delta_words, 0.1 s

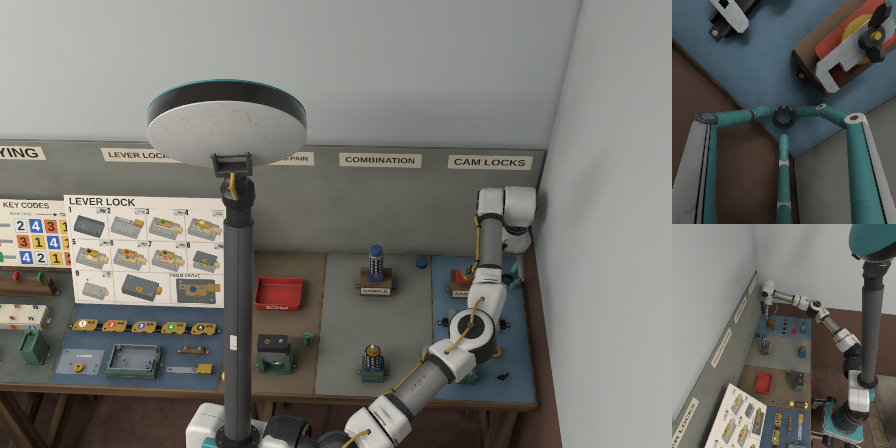R 405 1647 1275, 3 100 2, -28 -1 96, 45, tips 0 -30 199, 25 14 199, -24 14 198. Base. Camera 1668, -2 74 67, 100 3 0

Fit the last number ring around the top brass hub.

R left 1 down 8 tipleft 1 open 4t500498501i502501501m497501501 B500500500
